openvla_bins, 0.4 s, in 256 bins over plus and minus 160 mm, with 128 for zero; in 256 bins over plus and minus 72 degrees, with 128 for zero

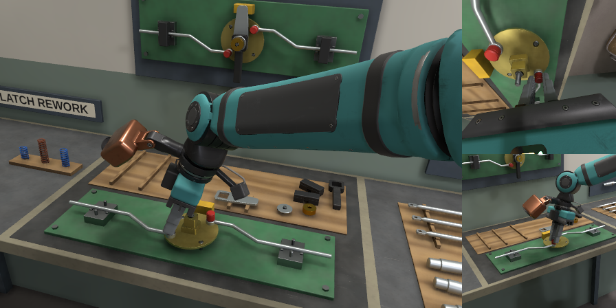R -110 128 691, -40 81 44, -8 44 -89, 16. Camera 480, 5 -89 -45

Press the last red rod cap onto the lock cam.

128 128 128 128 128 128 0
